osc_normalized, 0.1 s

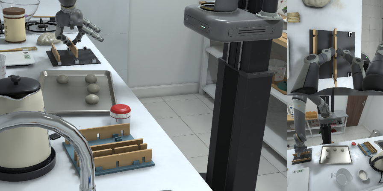R 522 -401 69, -15 -42 -89, -99 10 12, 0, tips 0 -11 175, 30 125 157, 0 12 177, -30 125 157. Camera 1006 1550 643, -36 -85 -38, -93 38 4

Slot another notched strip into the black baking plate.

[0.002, -0.001, -0.007, 0.008, 0.010, -0.005, 1.00, 0.000, 0.000, 0.000, 0.000, 0.000, 0.000, 0.000, 0.000, 0.000, 0.000, 0.000, 0.000]
